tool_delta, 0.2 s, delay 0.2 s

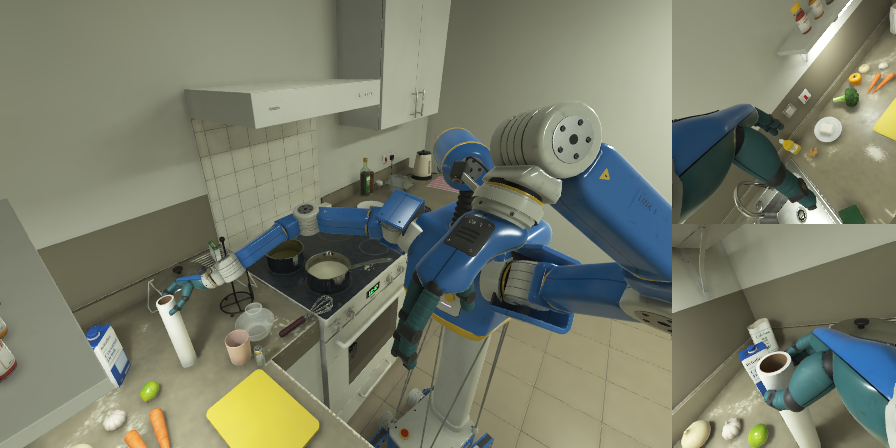R -540 657 725, -52 54 -66, -78 0 62, 42, tips 15 19 124, 21 75 125, 4 77 125. L 110 273 261, 0 100 0, 81 0 59, 96, tips 15 12 123, 21 -106 124, 4 -106 125. Base. Camera 910, -1 47 89, 100 3 0

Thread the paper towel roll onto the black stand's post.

R528500481500500500483t500507500i500495500m500496500 L500500500500500500500 B500500500
